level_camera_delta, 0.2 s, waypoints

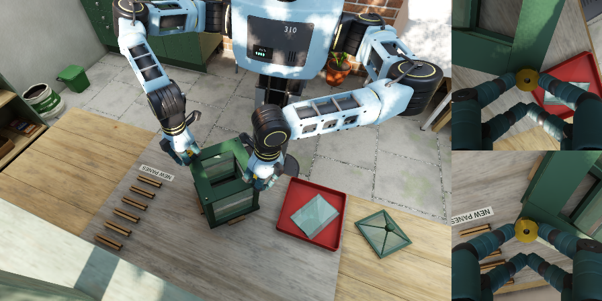R -151 589 413, 0 100 0, 79 0 -61, 19, tips 18 -18 130, 19 18 130, -19 6 126, -19 -6 126. L 73 588 328, 1 100 0, 79 -1 62, 19, tips 18 18 130, 19 -18 131, -19 -6 127, -19 6 126. Camera 810, -4 80 59, 100 5 0

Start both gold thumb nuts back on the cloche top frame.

R504500500500471500487t500499500i500501500m500501500r500499500 L503500505500471500487t500501500i500499500m500499500r500501500
